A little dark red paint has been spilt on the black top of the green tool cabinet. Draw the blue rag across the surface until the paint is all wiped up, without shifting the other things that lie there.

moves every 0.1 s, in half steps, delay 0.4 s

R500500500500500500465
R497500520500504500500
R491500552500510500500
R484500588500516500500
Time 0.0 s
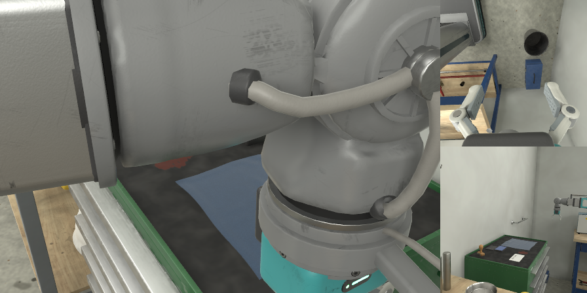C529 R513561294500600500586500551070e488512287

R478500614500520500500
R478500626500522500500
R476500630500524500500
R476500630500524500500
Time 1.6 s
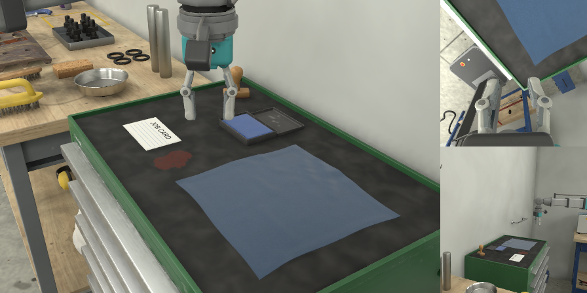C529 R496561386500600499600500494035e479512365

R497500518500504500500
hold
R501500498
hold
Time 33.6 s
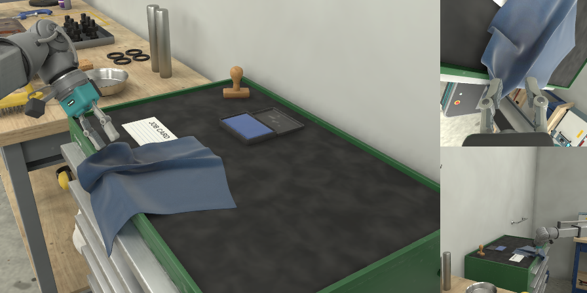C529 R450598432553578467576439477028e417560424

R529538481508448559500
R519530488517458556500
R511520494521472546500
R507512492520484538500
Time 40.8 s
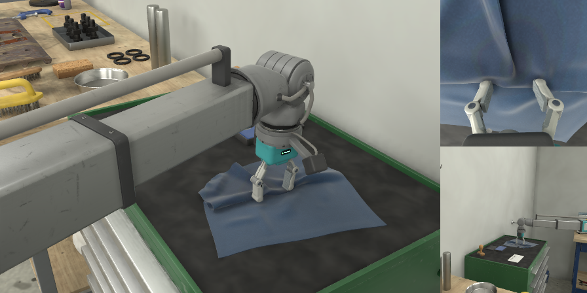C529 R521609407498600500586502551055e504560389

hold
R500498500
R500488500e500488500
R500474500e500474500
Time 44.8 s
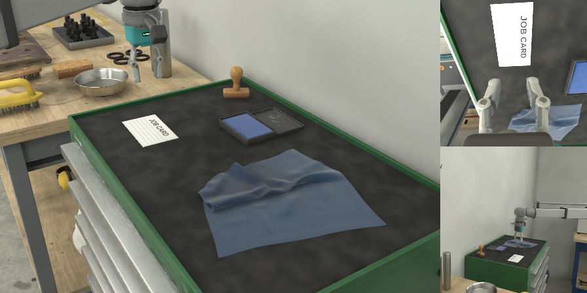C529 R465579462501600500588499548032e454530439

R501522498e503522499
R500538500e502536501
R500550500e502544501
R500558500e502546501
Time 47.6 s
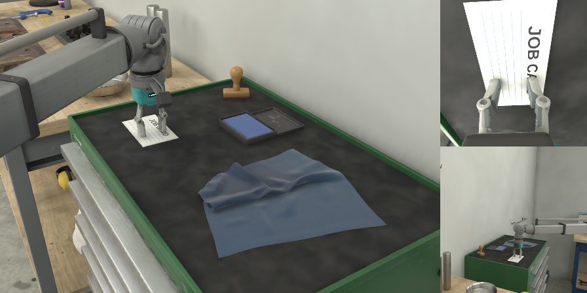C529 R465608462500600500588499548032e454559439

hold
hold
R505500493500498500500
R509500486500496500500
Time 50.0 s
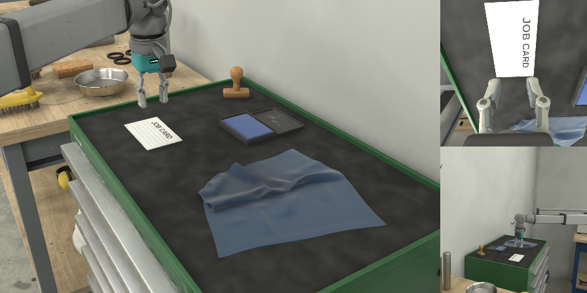C529 R467589458500600500586500551032e456541436

hold
hold
hold
R514500469500500500538
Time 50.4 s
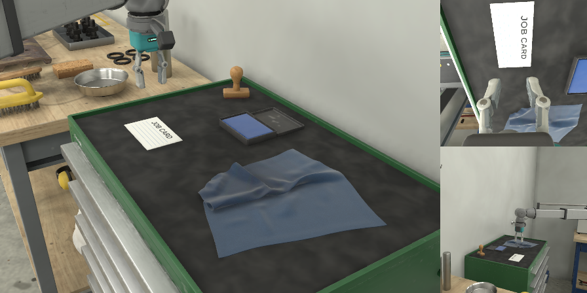C529 R467579458500600500586500551032e456531436

R527498435
R540498406
R548500390
R551500383
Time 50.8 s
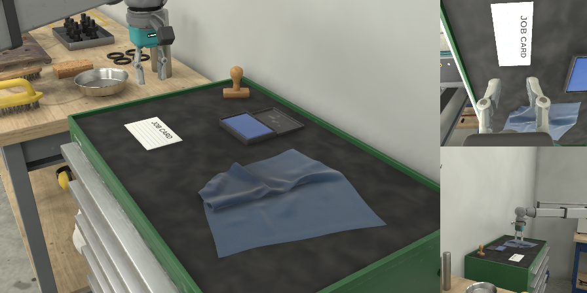C529 R468578458500600500586500551032e456529436

R548500386
R540500406
R529500436
R514500469
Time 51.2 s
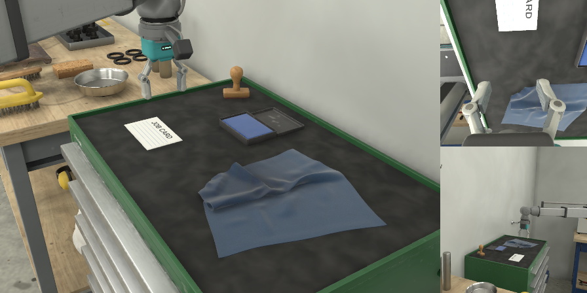C529 R477578437500600500586500551059e463529418

hold
R500500500
hold
hold
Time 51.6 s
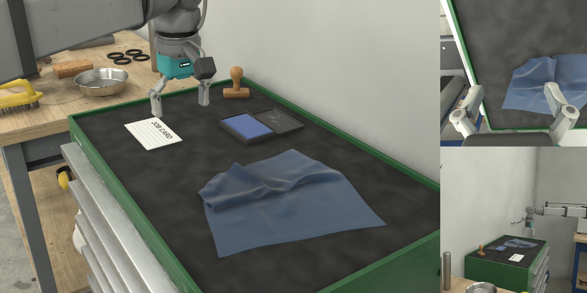C529 R485578418500600500586500551070e470530399

hold
hold
hold
hold
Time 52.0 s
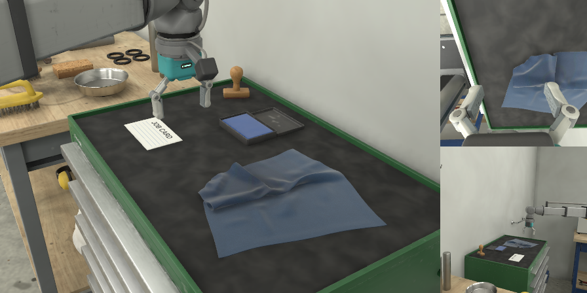C529 R485578418500600500586500551070e470530398

hold
hold
hold
hold
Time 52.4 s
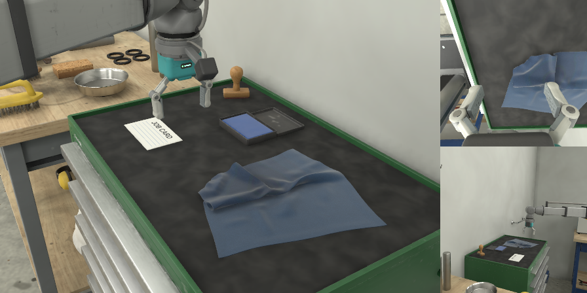C529 R485578418500600500586500551070e470530398

hold
hold
hold
hold
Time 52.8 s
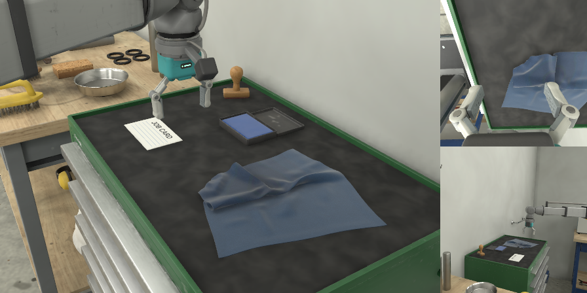C529 R485578418500600500586500551070e470530398

hold
hold
hold
hold
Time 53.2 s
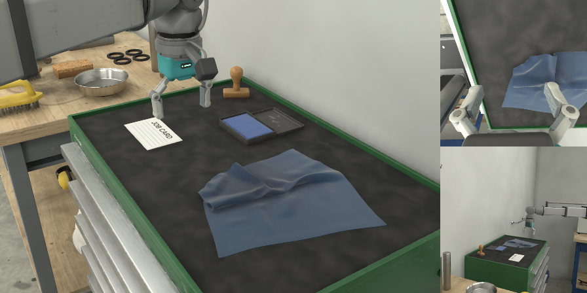C529 R485578418500600500586500551070e470530398

done
